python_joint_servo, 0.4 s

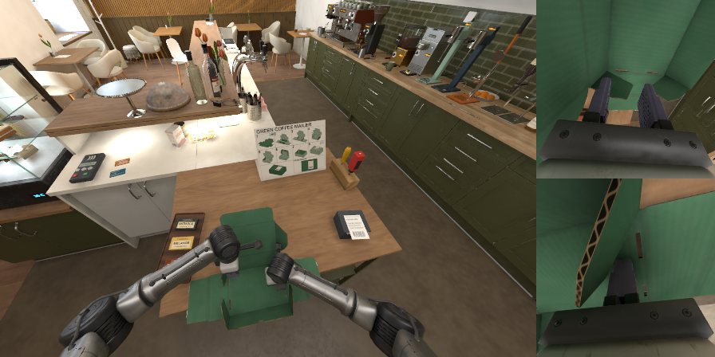R joints 28 19 -64 94 33 -89 55, 404 -56 915, 1 1 -100, 9 -100 -1, 0. L joints 41 27 -63 102 56 -101 -23, 432 106 1025, -14 -1 -99, -99 -9 14, 40. Torso joints 568. Base. Head -4 49. Camera 238 -6 1715, 66 -5 -75, -7 -100 0
right.servo_j([0.493, 0.337, -1.113, 1.639, 0.577, -1.561, 0.958])
right.gripper.move(0.000)
left.servo_j([0.723, 0.474, -1.105, 1.772, 0.980, -1.759, -0.394])
left.gripper.move(0.040)
torso.move(0.568)
base.move(0.000, 0.000, 0.000)
head.move(-0.074, 0.848)

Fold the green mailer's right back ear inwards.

right.servo_j([0.490, 0.338, -1.111, 1.623, 0.584, -1.560, 0.956])
left.servo_j([0.722, 0.474, -1.106, 1.777, 0.976, -1.757, -0.391])
left.gripper.move(0.020)
